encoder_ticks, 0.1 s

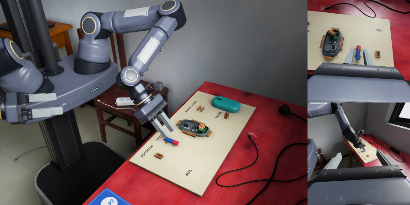R joints 28 21 -9 121 63 76 19, 395 -195 245, 35 91 -21, 93 -31 19, 110. L joints 19 72 48 107 49 -73 108, 563 85 59, 67 13 -74, 19 -98 0, 28. Torso joints 500. Camera 1050 -440 661, -60 57 -56, 71 70 -5
2367,2291,1944,3421,2770,2907,2260,110,2265,2865,2594,3267,2604,1220,3275,28,500

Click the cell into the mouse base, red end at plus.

2367,2291,1945,3420,2770,2907,2260,110,2267,2875,2586,3257,2593,1228,3276,28,500
